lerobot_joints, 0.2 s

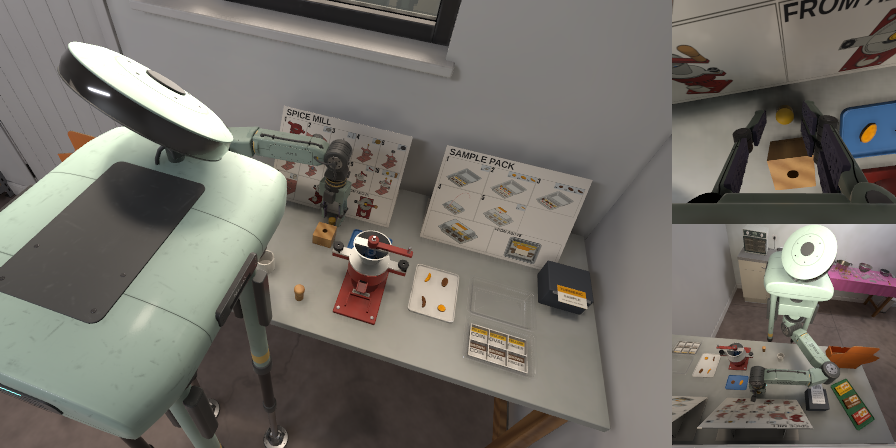R joints -36 91 84 124 -94 -94 101, 587 -174 33, 0 0 -100, -16 -99 0, 45. Torso joints 621. Base. Camera -297 -394 1004, 65 15 -74, 30 -95 7
{"j1.pos": -36.0, "j2.pos": 90.9, "j3.pos": 84.1, "j4.pos": 123.6, "j5.pos": -94.0, "j6.pos": -94.3, "j7.pos": 101.5, "grip.pos": 38, "t1.pos": 620.7, "forward.pos": 0.0, "left.pos": 0.0, "turn_left.pos": 0.0}

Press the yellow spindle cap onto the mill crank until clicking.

{"j1.pos": -36.1, "j2.pos": 90.1, "j3.pos": 85.3, "j4.pos": 123.9, "j5.pos": -92.6, "j6.pos": -93.7, "j7.pos": 101.4, "grip.pos": 38, "t1.pos": 620.7, "forward.pos": -0.1, "left.pos": -0.1, "turn_left.pos": 0.0}
